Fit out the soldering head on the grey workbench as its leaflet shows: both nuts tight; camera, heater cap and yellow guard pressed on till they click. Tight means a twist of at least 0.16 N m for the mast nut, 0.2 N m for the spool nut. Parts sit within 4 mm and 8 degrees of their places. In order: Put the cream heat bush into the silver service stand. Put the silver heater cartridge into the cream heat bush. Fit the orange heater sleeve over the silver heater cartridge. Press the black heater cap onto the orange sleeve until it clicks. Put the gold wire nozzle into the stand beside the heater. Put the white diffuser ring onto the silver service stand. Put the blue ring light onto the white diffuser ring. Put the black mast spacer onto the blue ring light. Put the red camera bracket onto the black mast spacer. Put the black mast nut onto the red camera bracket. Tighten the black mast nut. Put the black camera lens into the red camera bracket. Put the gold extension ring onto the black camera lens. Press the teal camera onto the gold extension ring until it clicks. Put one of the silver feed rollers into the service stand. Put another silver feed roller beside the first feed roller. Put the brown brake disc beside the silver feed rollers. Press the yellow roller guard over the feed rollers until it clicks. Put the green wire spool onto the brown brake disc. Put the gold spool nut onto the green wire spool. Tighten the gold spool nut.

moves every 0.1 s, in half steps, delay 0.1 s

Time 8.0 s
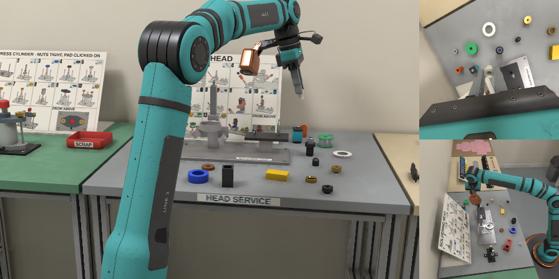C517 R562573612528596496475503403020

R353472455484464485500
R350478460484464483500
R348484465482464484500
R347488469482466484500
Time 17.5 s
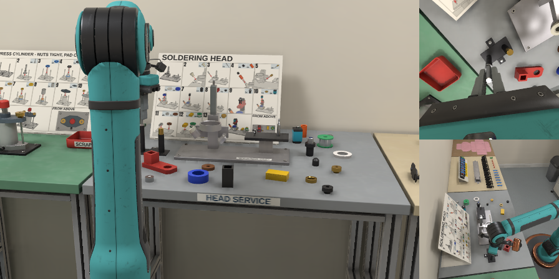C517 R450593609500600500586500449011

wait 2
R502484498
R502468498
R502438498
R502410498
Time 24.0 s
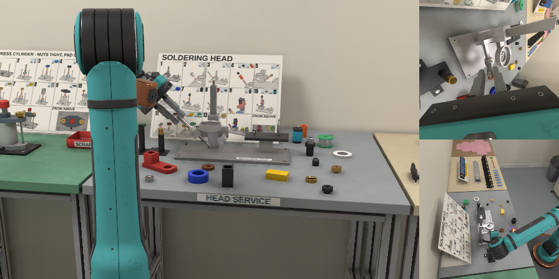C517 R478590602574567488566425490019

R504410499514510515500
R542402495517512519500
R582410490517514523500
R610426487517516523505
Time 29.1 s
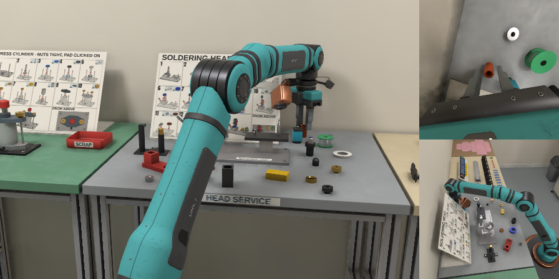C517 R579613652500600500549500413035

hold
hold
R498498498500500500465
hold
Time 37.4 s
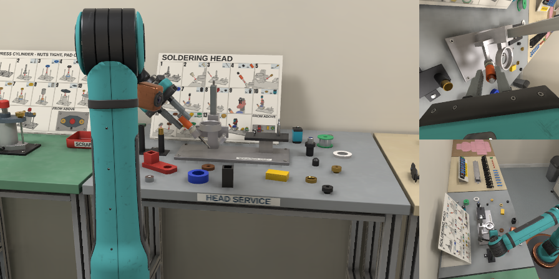C517 R483595602573568488567426490028

hold
hold
hold
hold
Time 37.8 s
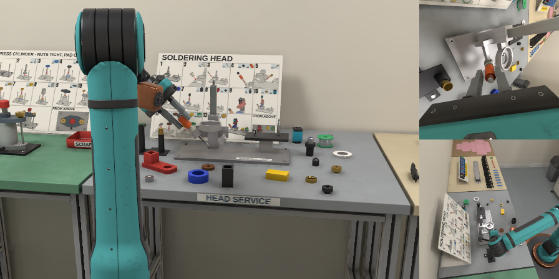C517 R483595602573568488567426490027

hold
hold
hold
hold
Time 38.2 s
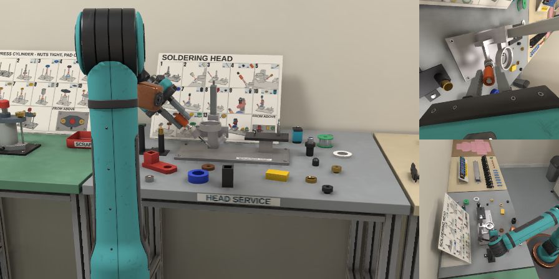C517 R483595602573568488567426490027

hold
hold
hold
hold
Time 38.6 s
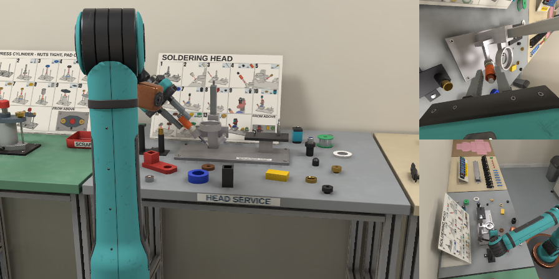C517 R483595602573568488567426490027

hold
hold
hold
hold
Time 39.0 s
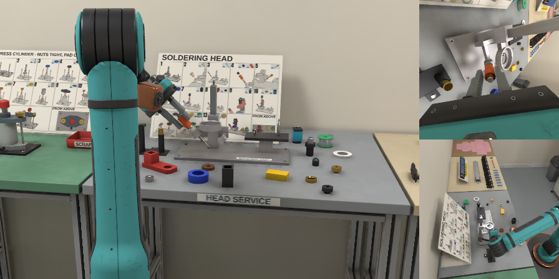C517 R483595602573568488567426490027

R502496498500500502472
hold
hold
hold
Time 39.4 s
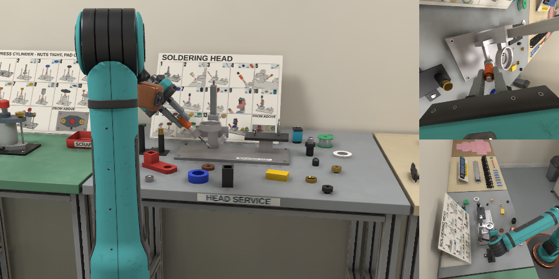C517 R483594602572568488567427490019

hold
hold
hold
R499498496
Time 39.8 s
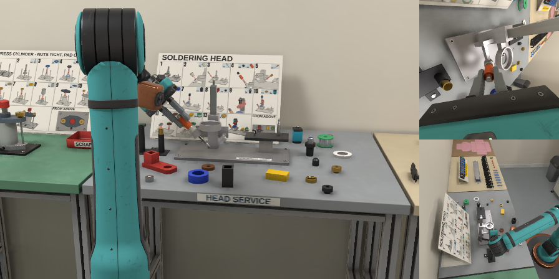C517 R483594602572568488568427490019

hold
R501498496502498502500
R505500497503498503500
R507500496503498505500
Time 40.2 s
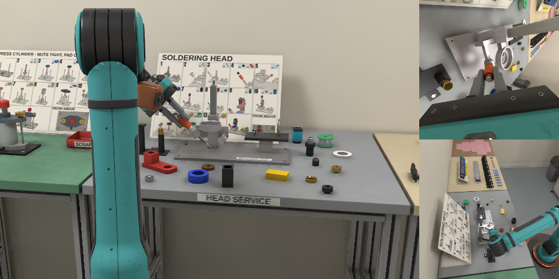C517 R483594602572568488568427490019

hold
R505500497500500500500
R502500498499500494500
R500500498498500490500
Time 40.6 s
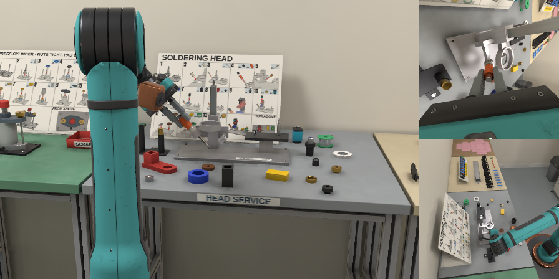C517 R484595601571570490569429489019

R498498498
hold
hold
hold
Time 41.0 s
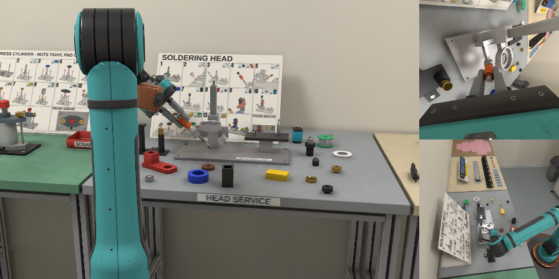C517 R483595602573567489566426490019

R499496496502500500510
R499496496502500500509
hold
R502498498500500500500
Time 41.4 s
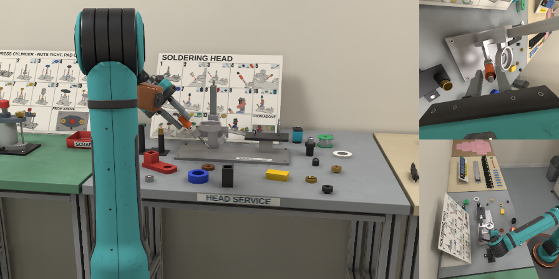C517 R483594601574567490566426490028

hold
hold
hold
hold
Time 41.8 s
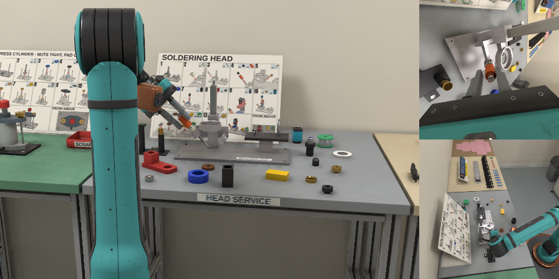C517 R483595601573567489566426490028

hold
hold
hold
hold
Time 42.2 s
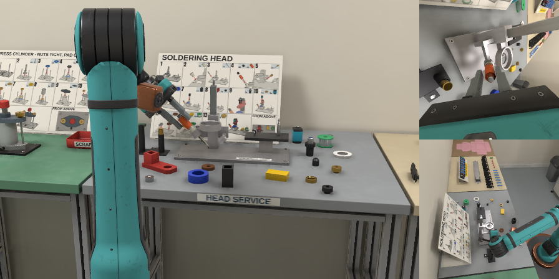C517 R483595601574567489566426490028

hold
hold
hold
hold
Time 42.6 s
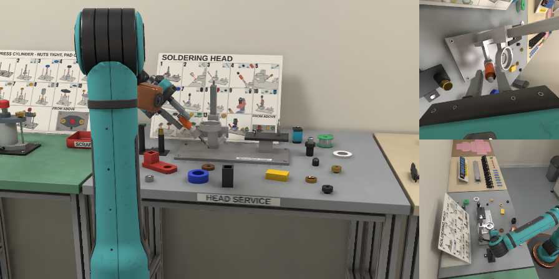C517 R483595601574567489566426490028

hold
hold
hold
hold
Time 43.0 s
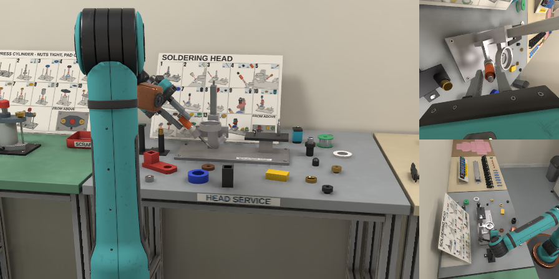C517 R483595601574567489566426490028

R500496498500500502500
R500496498499500504472
hold
R502496498
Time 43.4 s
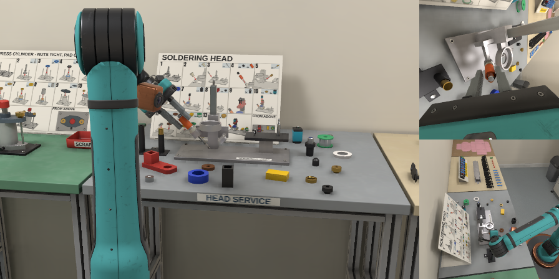C517 R483594602573568489567426490020

hold
hold
hold
hold
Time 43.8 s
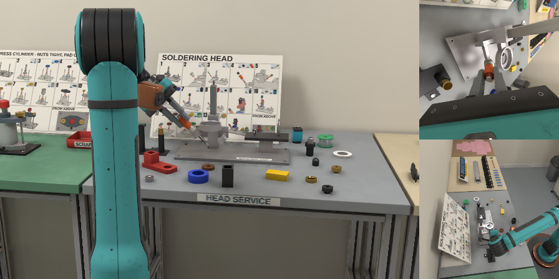C517 R483594602572568489568427490020

R503500497502500502500
R507502494503498505500
hold
hold
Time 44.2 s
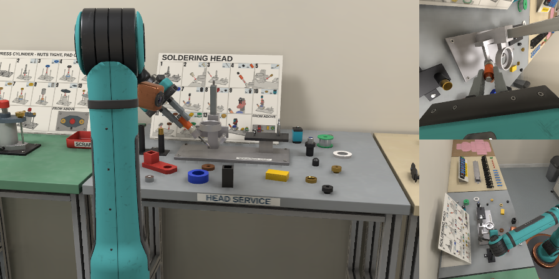C517 R483594602571569490568428490020

R503502495501500496500
R502502498500500490500
R499500496
hold
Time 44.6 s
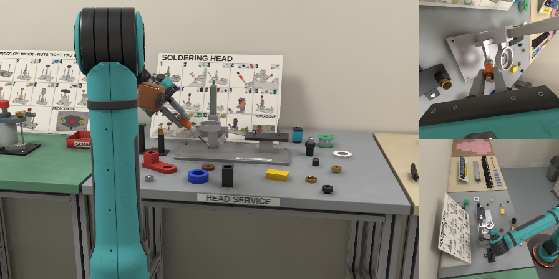C517 R483594601572569491568427490020

R500498498
hold
hold
R502498498500502500510
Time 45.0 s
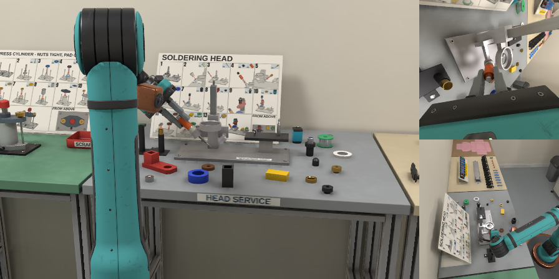C517 R483595601574567491566426490020

R502498498500500500508
hold
hold
R501496496500500500500
hold
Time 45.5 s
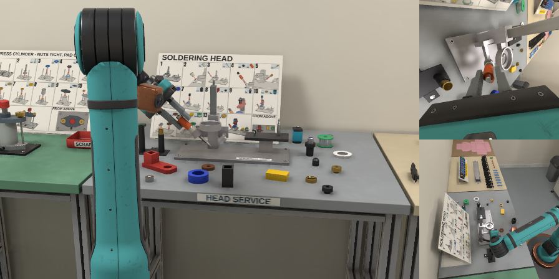C517 R483595601574567490566426490028

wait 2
R492490500
R480480501
R462462504
R448448506
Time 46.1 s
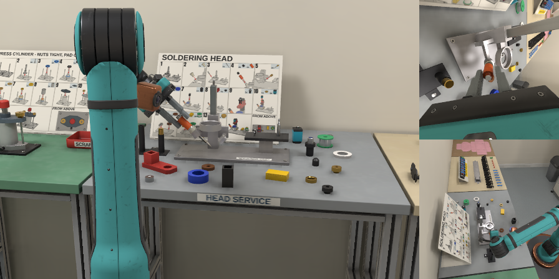C517 R482593602574567490566426490028

R451434501505504505500
R464426496510510508500
R499418486518516514500
R532416476520518518500
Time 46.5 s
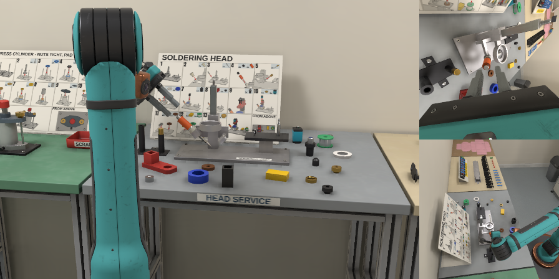C517 R475584602572569490567427486028

R571426470523522521500
R600442463526524523505
R623468462526528523500
R633488462526528523500
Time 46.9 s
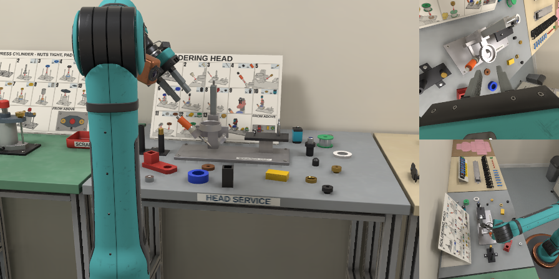C517 R485573598563577491572438470033

R638506465524530523500
R638516467524530525500
R638522467522532526500
R639524469522532526500
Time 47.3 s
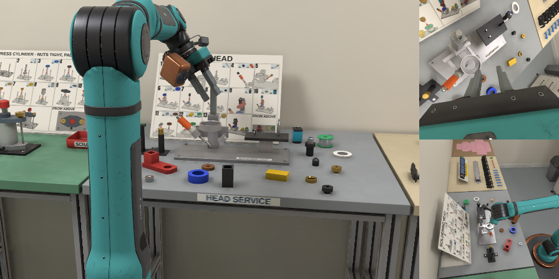C517 R506574593551586493573453451033

R637526469520534526500
R637528471520534526500
R637528471518536527500
R637530471516534525500
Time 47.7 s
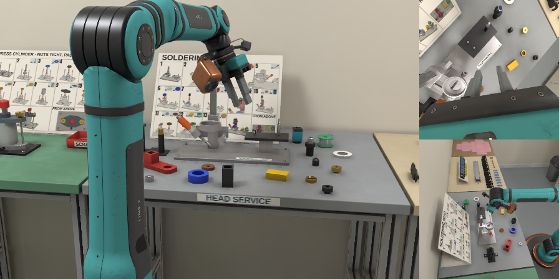C517 R529579588535594495568472432033

R637530471514534526500
R637532471514534524500
R635538473512536526500
R632546474510538526500
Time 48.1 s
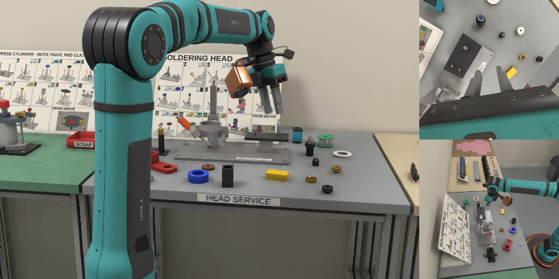C517 R550584584521598497557486419033

R623558474508538527500
R614568476508538527500
R594574479507532523500
R572572484504526520500
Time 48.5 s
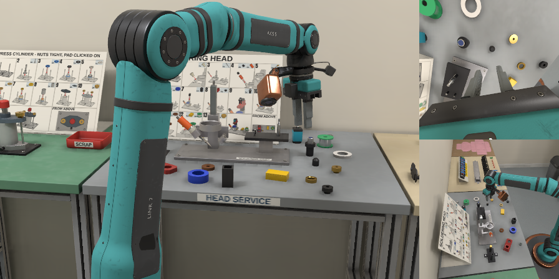C517 R567593581507600499543496410033

R545560490503516512500
R523544495501510506500
R507526496
hold
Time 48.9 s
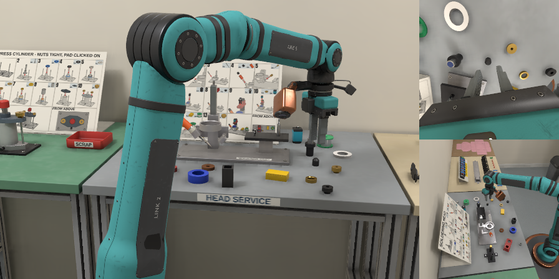C517 R575602579500600500534500406033

R498504498500500500500
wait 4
R496496501
hold
hold
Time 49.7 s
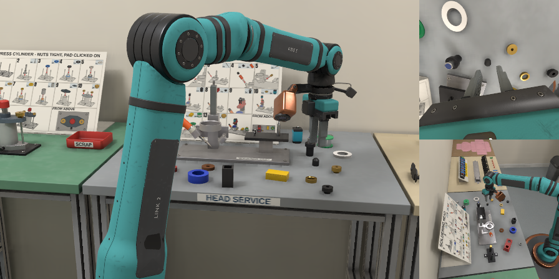C517 R575604579500600500534500406033

R496498501
hold
hold
R498498498
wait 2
R500506500
R500520500
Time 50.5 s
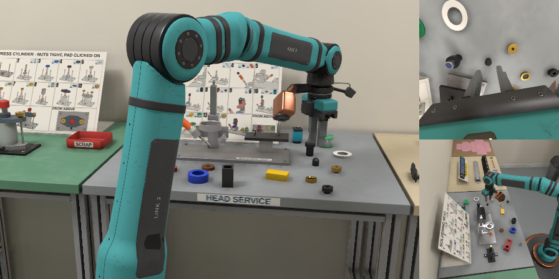C517 R574604580500600500534500406033

R500542502
R498560502
R498566502
R498562500
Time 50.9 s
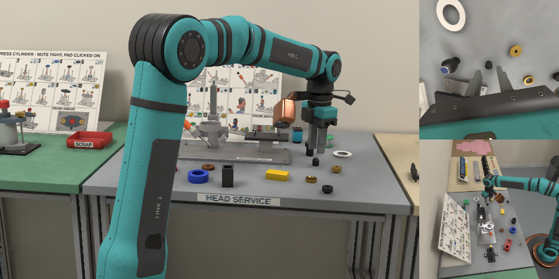C517 R574612580500600500534500406033

R498546500
R498530498
R498516498
hold
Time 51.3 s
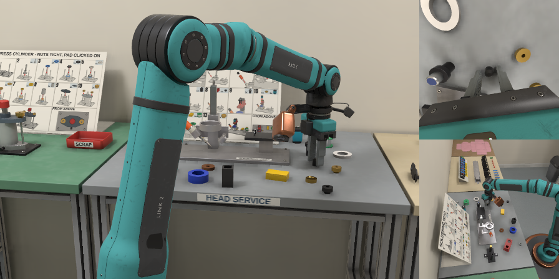C517 R575618580500600500534500406033

hold
R498498498500500500467
hold
hold
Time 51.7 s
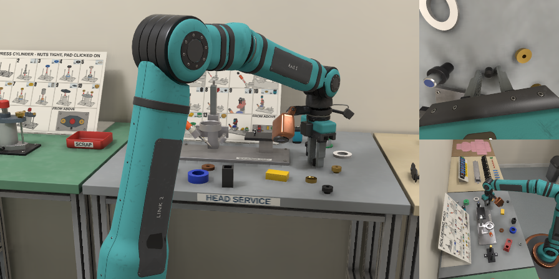C517 R574619580500600500534500406018

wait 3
R500484498500500498500
R496468499499498496500
R480438502498490490500
R458414505496480484500
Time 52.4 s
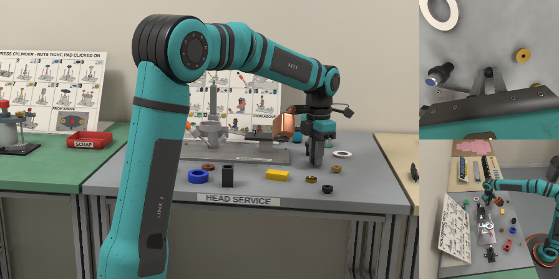C517 R574616580501600500534499406018

R430400508495472479500
R404400511494468475500
R384408514492466473500
R373418517490466474500
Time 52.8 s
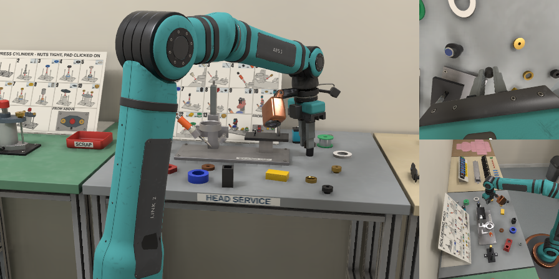C517 R564602582512599498546493412018

R365428518488464474500
R362434517488464474500
R360440517486464474500
R358442518486464473500
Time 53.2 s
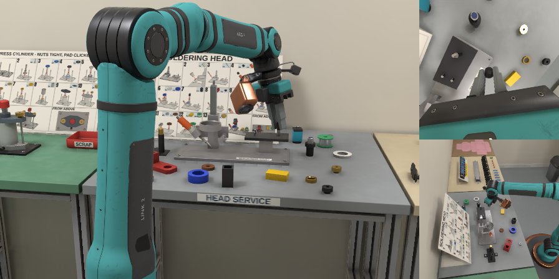C517 R544591585527596495560480423018

R359444520484466473500
R357444520482466473500
R359444520480466474500
R357446520478466476500
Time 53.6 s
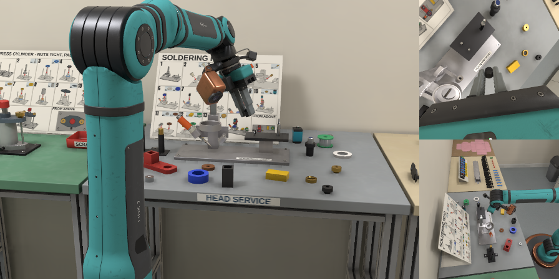C517 R522583588542591493569464438018

R357446522478468476500
R356448524478470476500
R357454528478472476500
R355462531476472477500
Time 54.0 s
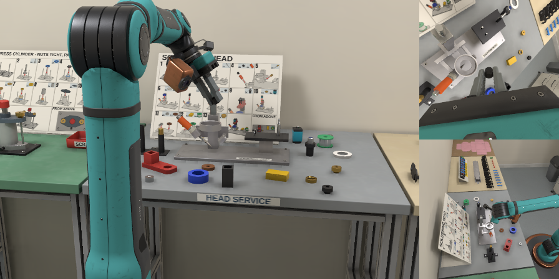C517 R503576591553584492572450453018

R358478536474472477500
R364496541472472478500
R383526545472474478500
R410552545475478479500
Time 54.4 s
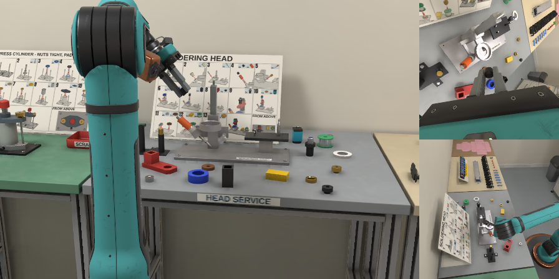C517 R478571597566574490570434474018

R451568536480482482500
R485572524485488487500
R510560510490492494500
R521542501
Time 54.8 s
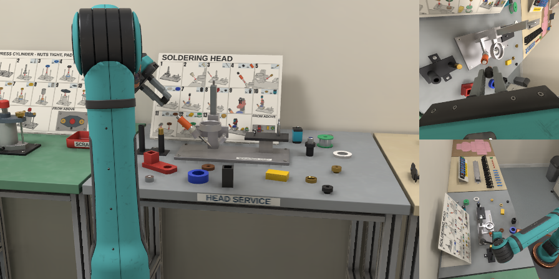C517 R470580603574567489566426487018

R518522498
hold
R505502497
hold
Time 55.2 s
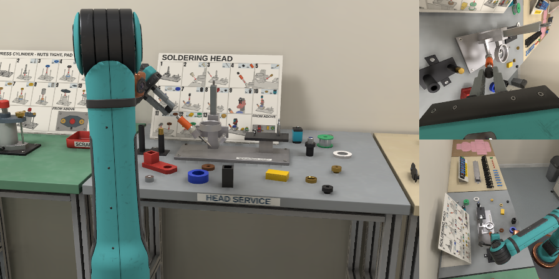C517 R473586604574566488565425490018

hold
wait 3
R501496496
R503496495
hold
